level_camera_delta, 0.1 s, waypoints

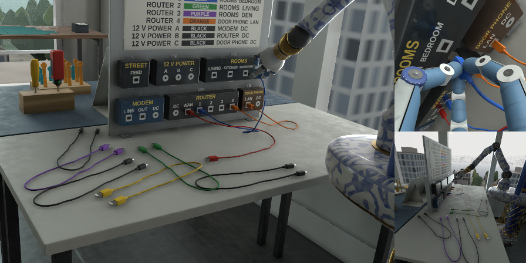R 232 306 1610, -41 63 66, 36 77 -52, 6, tips 0 -6 144, 12 6 146, -13 4 146. Base. Camera 1315, 2 32 95, 100 -7 0

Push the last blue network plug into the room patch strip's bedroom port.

R499500500500500500499t500505497i473491483m529494482 B500500500
